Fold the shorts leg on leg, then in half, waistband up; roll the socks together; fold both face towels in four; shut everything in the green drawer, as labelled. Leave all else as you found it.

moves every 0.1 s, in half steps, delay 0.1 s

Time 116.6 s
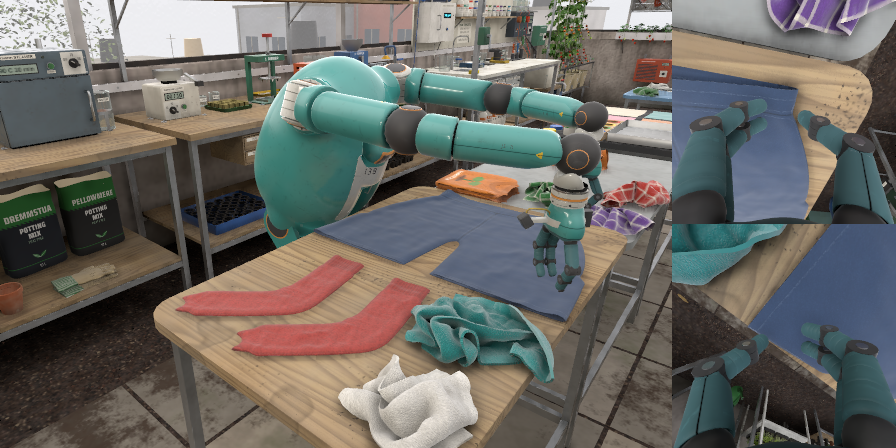C523 R601615450500600500493500600039t500472645i512528646m488528646e538552488 L652615543500600500582500442034t500524645i512473646m488473646e620556611

R502502499500498500500
hold
hold
R500504500 L500502500
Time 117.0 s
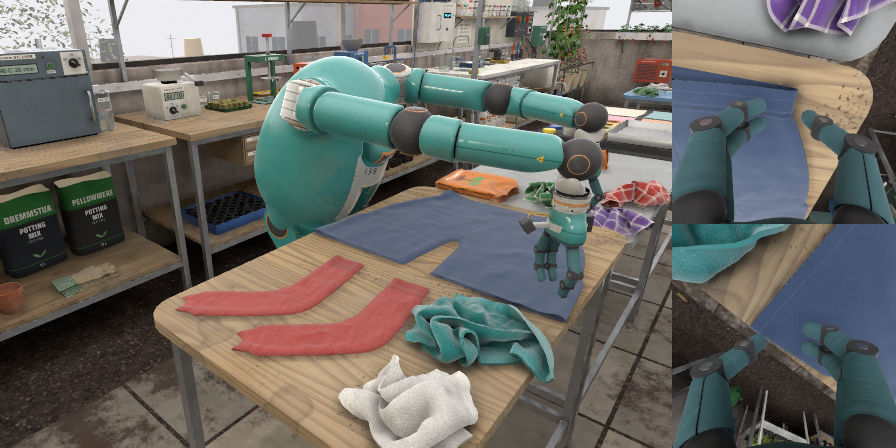C523 R602615449500600500491500600040t500471645i512528647m488528647e539552489 L652615543500600500582500442039t500529646i512472646m488472646e619556611

R501506497 L500506500
R501510497 L500510500
R502512499 L500512500
R499516498 L500516500
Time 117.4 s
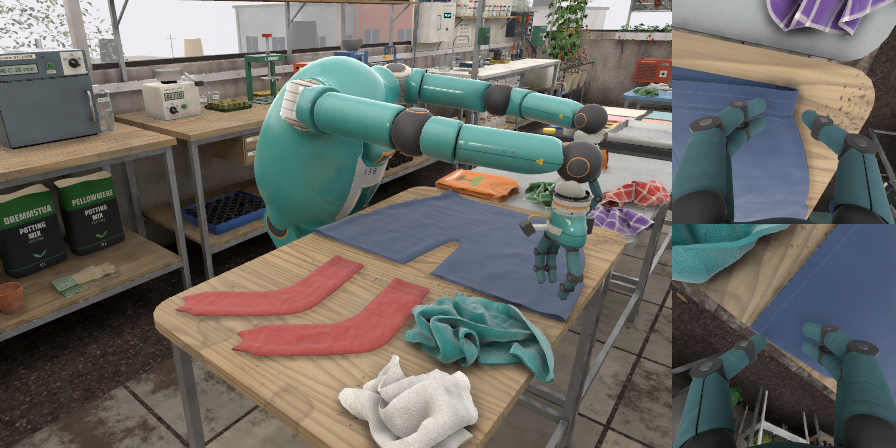C523 R602617449500600500491500600040t500471645i512528647m488528647e540553490 L652617544500600500582500442039t500529646i512472646m488472646e619557611

R499518498 L500520500
R501520497 L500522500
R502522499e525510531 L500522500
R500522500e528512536 L500520500
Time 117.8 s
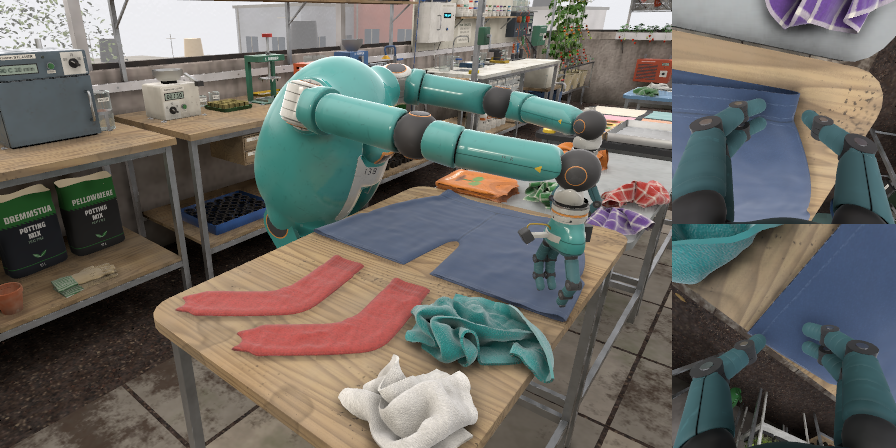C523 R602621448500600500491500600040t500471645i512528647m488528647e543555494 L652621543500600500582500442039t500529646i512472646m488472646e619559611

R499516498e524510532 L500518500
R499512498e510508515 L497518499
Re497502499 L499514498
hold
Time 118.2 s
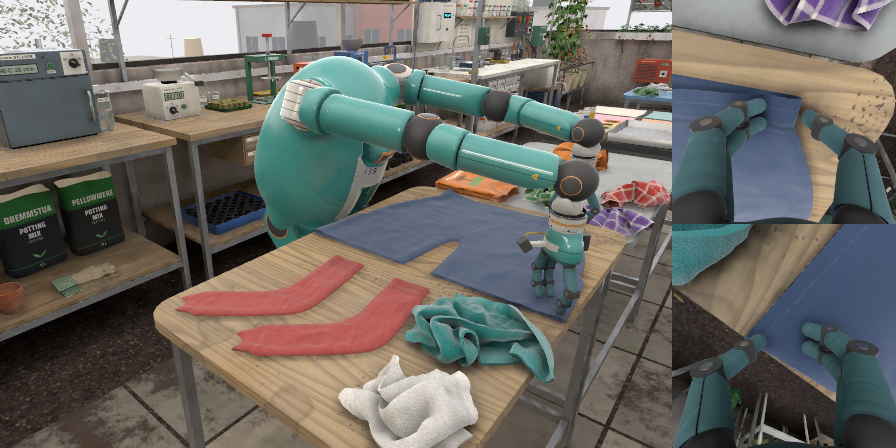C523 R601624448500600500491500600040t500471645i512528647m488528647e546557497 L652625543500600500582500442039t500529646i512473646m488473646e619561610

hold
hold
hold
R503502498499500498500e479498475 Lm500499501
